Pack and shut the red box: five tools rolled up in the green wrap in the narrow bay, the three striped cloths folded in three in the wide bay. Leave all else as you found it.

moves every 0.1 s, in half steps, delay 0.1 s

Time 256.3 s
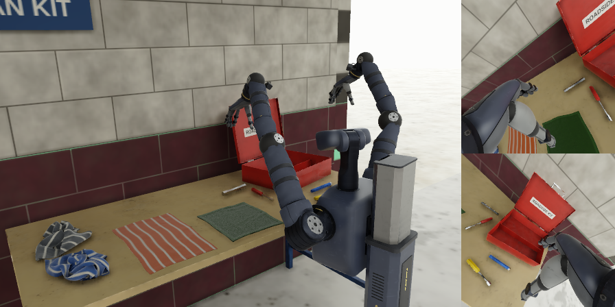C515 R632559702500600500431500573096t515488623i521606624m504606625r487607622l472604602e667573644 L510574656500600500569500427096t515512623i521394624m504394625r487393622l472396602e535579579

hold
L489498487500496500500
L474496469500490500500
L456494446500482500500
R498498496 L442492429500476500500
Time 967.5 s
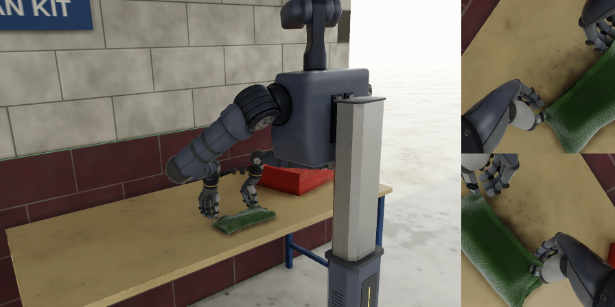C515 R519662639528593476429537560014t515532625i521561625m504561625r487561621l472563610e602606621 L477662614515593466538463415014t515468624i521438625m504438626r488440621l472438609e456585535

R492506509511500516500t500496500i500504500m500504500r500505500l500505500 L494504510518500508500t500503500i500496500m500496500r500495500l500495500
R492506509511500516500t500498500m500502500 L494506510518500508500i500498500m500498500e498504485
R494508510511500513500 L492508509516500507500e498504487
R492508509510500511500 L492508509515500506500
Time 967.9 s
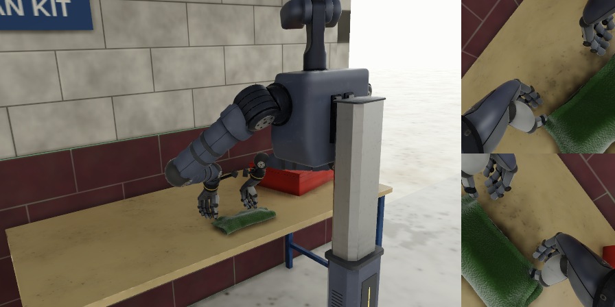C515 R516663641517597485426523563023t515528624i521565625m504566625r487566621l472568610e606607619 L475663617509597479540477411023t515472624i521434625m504434625r488434621l472432609e456586532

R492504509510500511500e511500502 L492506509513500505500
R492498509510500511500 L492498509511500504500
R493484512508500510500 L492482509511500504500
R494470510508500510500 L494468510513500505500
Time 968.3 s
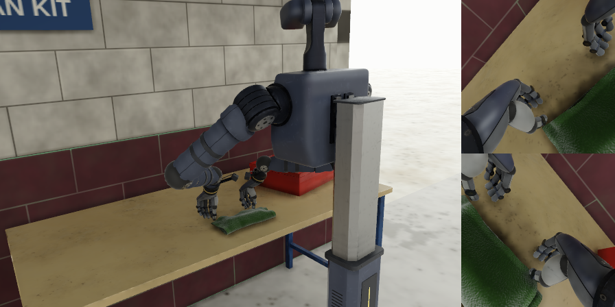C515 R514664644509599492424512564024t515527624i521566625m504566625r487567621l472569610e608607619 L473664619505599489541488409024t515473624i521434625m504434625r488433621l472431609e456588529

R496456507508500510500 L494458506513500505500
R498454503508500510500 L496454502511500504500
R499470502 L499470502
R500490500501500503500 L500490500
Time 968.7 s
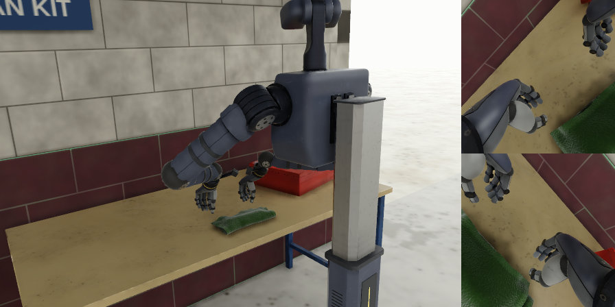C515 R513656646502600499424503565024t515527624i521566625m504566625r487567621l472569610e611607619 L472656621501600498541498409024t515473624i521434625m504434625r488433621l472431609e454586526

L500500500500500500500
hold
R501498498t500498500i500502500m500502500r500502500l500502500 L500496500
R503484499 L498476496
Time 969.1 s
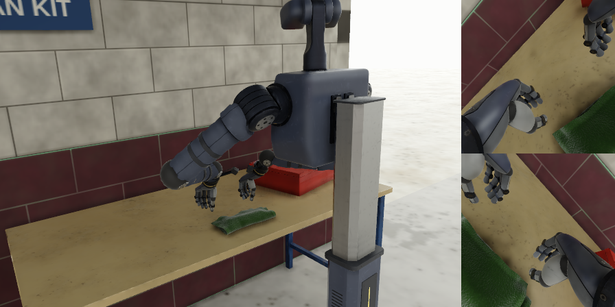C515 R513655646501600499424501565024t515527624i521566625m504566625r487567621l472569610e611607619 L472654621501600499541498409024t515473624i521434625m504434625r488433621l472431609e454586525

R505470503 L493456491e481476493
R508456510 L485444482
R512450512 L477440468500502500500
R521450512503504502500 L467452450500504500500
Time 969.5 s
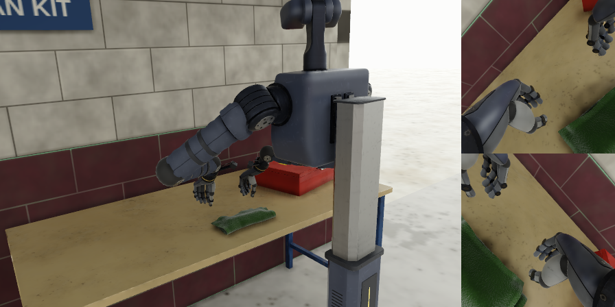C515 R514649646501600499424501565027t514526624i521568625m504568625r487569621l472571610e612606621 L470646619501600499541499409024t515473624i521434625m504434625r488433621l472431609e450582523

R530456513507506504500 L458468433500504500500
R539464516509508508500 L456476425500506500500
R547470519510510511500 L455478422500506500500
R552474519513512510500 L457478423498506499500e481448422
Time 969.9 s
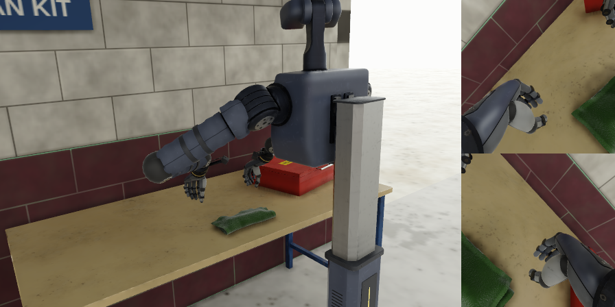C515 R520639650498600504427496568027t514526624i521568625m504568625r487569621l472571610e619604622 L462638606500600499538499407024t515473624i521434625m504434625r488433621l472431609e444574509

R551474521513512510500 L456478425498506499500e487444425
R551474521513512510500 L453478426500506500500e494446424
R551476521511512509500 L454480424500506500500e498442425
R550476518511512509500 L454480424500506500500
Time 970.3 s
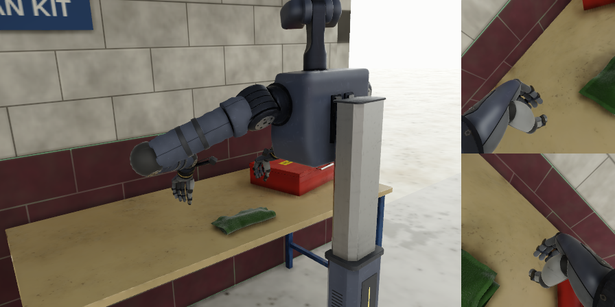C515 R531633655490599514434483573027t514526624i521568625m504568625r487569621l472571610e631602620 L452633590500600499534499406024t515473624i521434625m504434625r488433621l472431609e442563491

R549474520513510510500 L454478424500504500500
R551474521513510510500 L454478424498504499500
R551474521512512512500e553476489 L455480427498506499500
R545476518510512511500e546478490 L460480434500506500500
